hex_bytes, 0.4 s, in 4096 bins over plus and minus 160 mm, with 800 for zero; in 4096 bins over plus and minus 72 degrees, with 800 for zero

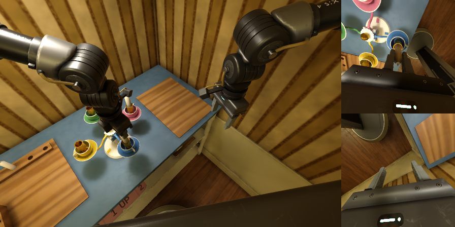R 174 449 318, 0 100 0, -39 0 92, 70. L -174 498 282, 1 100 2, 76 0 -65, 19. Base. Camera 1530, 0 80 60, 100 0 0

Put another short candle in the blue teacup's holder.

8008008008008008005D77FB804903800800800FEF800800800
